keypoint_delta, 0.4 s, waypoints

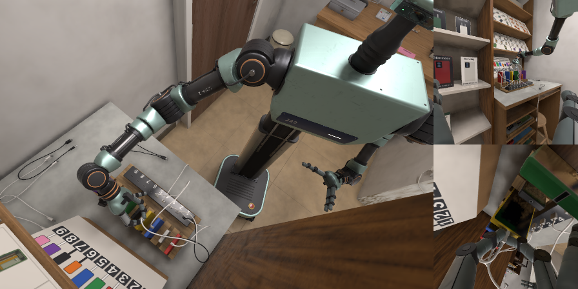R -177 802 75, 47 77 -42, 9 43 90, 46, tips 0 -9 145, 12 104 128, -12 6 143. L 508 801 215, -94 -20 -27, -29 5 96, 126, tips 0 96 132, 12 -103 128, -12 -103 128. Base. Camera 1848, 11 90 43, 99 -12 0

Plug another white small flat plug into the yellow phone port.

R500501500500508515498495488t500510496i500500500m500487494 L499500499499500500499500500t500500500i500500500m500500500 B500500500
